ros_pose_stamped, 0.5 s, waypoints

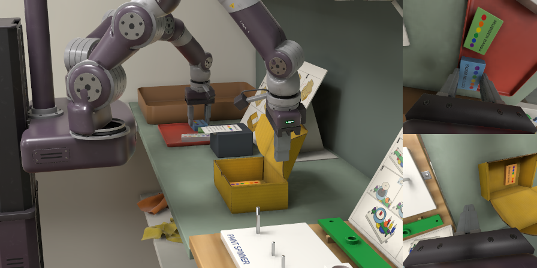R 440 -291 168, 7 26 -96, 3 96 26, 0. L 441 611 29, -1 18 -98, -100 -3 1, 48. Base. Camera -5 -1613 584, 19 95 -26, 98 -21 -2
right_pose: {position: {x: 0.4403, y: -0.2906, z: 0.1676}, orientation: {x: 0.018, y: 0.991, z: 0.132, w: 0.032}}
right_gripper: {position: 0.0000}
left_pose: {position: {x: 0.4411, y: 0.6106, z: 0.0293}, orientation: {x: -0.713, y: 0.695, z: 0.067, w: 0.059}}
left_gripper: {position: 0.0477}
base: {forward: 0.0000, left: 0.0000, turn_left: 0.000}

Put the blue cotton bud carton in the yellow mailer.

right_pose: {position: {x: 0.4403, y: -0.2909, z: 0.1675}, orientation: {x: 0.017, y: 0.991, z: 0.132, w: 0.032}}
right_gripper: {position: 0.0046}
left_pose: {position: {x: 0.4404, y: 0.5969, z: 0.0722}, orientation: {x: -0.712, y: 0.696, z: 0.066, w: 0.060}}
left_gripper: {position: 0.0376}
base: {forward: 0.0008, left: 0.0002, turn_left: -0.001}
